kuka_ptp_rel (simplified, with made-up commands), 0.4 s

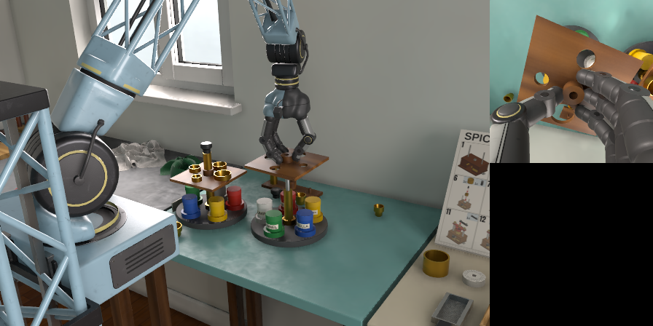R joints 23 35 29 106 -22 44 -88, 701 -2 224, 1 2 -100, -28 96 2, 25, tips 0 -22 175, 30 15 177, 0 26 178, -30 17 177. Torso joints 569. Camera -401 -733 713, 73 58 -36, 61 -79 -5

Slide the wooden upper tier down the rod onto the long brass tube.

PTP_REL {A1 0.75, A2 -1.75, A3 0.94, A4 -0.35, A5 1.13, A6 1.96, A7 -0.83}
GRIP(10.4)
SET_thumb({thumb_x 0.0, thumb_y -4.1, thumb_z 1.1})
SET_index({index_x 0.0, index_y 2.4, index_z 0.6})
SET_middle({middle_x 0.0, middle_y 1.6, middle_z 0.7})
SET_ring({ring_x 0.0, ring_y 2.0, ring_z 0.5})
